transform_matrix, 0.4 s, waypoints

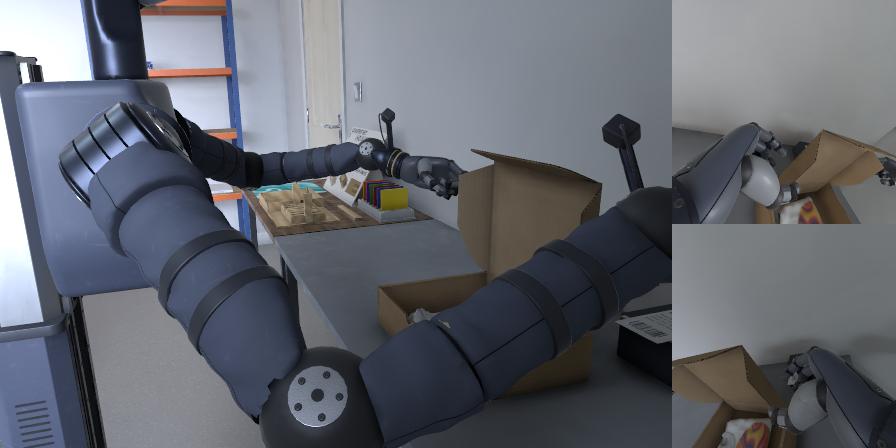R 616 -297 228, 5 87 -49, 100 -5 1, 25, tips 15 19 124, 15 75 126, 7 43 74, -10 40 66, -21 39 59. L 623 112 235, 1 -94 -35, -100 0 -1, 26, tips 15 -18 125, 15 -75 125, 6 -43 74, -10 -40 66, -21 -39 60. Base. Camera 136 -804 433, 25 94 -25, 96 -27 -4
right matrix: 0.020 0.999 0.050 0.616 0.485 -0.054 0.873 -0.297 0.874 0.007 -0.485 0.228; gripper: 0.025; thumb: 0.015 0.019 0.124; index: 0.015 0.075 0.126; middle: 0.007 0.043 0.074; ring: -0.010 0.040 0.066; little: -0.021 0.039 0.059
left matrix: -0.012 -1.000 0.006 0.623 -0.347 -0.002 -0.938 0.112 0.938 -0.013 -0.347 0.235; gripper: 0.026; thumb: 0.015 -0.018 0.125; index: 0.015 -0.075 0.125; middle: 0.006 -0.043 0.074; ring: -0.010 -0.040 0.066; little: -0.021 -0.039 0.060
base: 0.000 0.000 0.000

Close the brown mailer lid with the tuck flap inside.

right matrix: -0.065 0.991 -0.113 0.636 0.424 0.130 0.896 -0.288 0.903 0.011 -0.429 0.233; index: 0.014 0.074 0.126; little: -0.021 0.040 0.058
left matrix: -0.067 -0.987 -0.149 0.639 -0.339 0.163 -0.927 0.101 0.938 -0.011 -0.346 0.238; gripper: 0.025; thumb: 0.015 -0.019 0.125; ring: -0.010 -0.040 0.065
